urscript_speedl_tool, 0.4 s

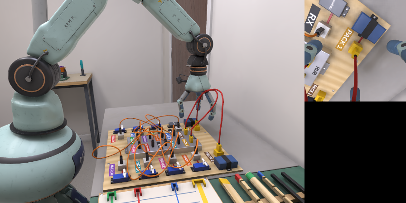R 161 288 720, 0 100 0, 97 0 22, 104, tips 0 -61 146, 51 30 147, -52 30 147. Base. Camera 367, -1 31 95, 100 4 0

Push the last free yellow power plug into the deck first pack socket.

speedl(in_tool([0.000, 0.003, -0.057, 0.00, 0.00, 0.00]), a=5)
rq_move(62)
set_thumb([0.000, 0.000, 0.000])
set_index([0.000, 0.000, 0.000])
set_middle([0.000, 0.000, 0.000])
set_base([0.000, 0.000, 0.000])
